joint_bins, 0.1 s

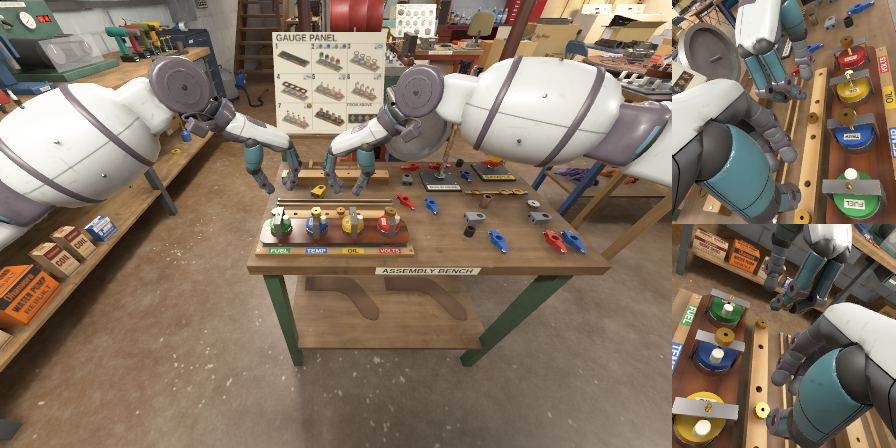R joints 126 42 -87 100 101 -54 -16, 762 -27 109, 1 5 -100, 32 94 5, 25, tips 21 35 153, 33 80 154, 9 81 154. L joints 103 49 -54 106 88 -72 -10, 748 136 125, 1 -4 -100, -48 87 -4, 23, tips 21 -37 153, 33 -80 155, 9 -80 154. Torso joints 275. Base. Head 0 43. Camera 262 0 449, 73 0 -68, 0 -100 0

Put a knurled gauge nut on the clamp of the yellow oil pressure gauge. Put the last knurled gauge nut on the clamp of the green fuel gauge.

125 127 127 127 126 131 127 54 128 128 128 128 128 128 128 128 128 127 131 124 128 123 133 134 53 128 128 128 128 128 128 128 128 128 128 128 128 128 128 128
